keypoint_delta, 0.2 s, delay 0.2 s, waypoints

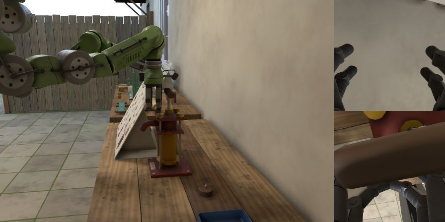R -47 253 1000, 0 100 -1, -4 -1 -100, 17, tips 18 -17 145, 18 16 146, -18 4 141, -18 -5 141. L -84 113 1191, 80 41 43, -47 0 88, 102, tips 19 59 146, 18 -59 147, -18 -59 147, -18 58 147. Base. Camera 482, 0 25 97, 100 0 0

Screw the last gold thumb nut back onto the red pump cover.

R496500500499500486500500515t500535478i500452464m500464471r500536471 L498500501499500503503499494t500500500i500500500m500500500r500500500 B500500500
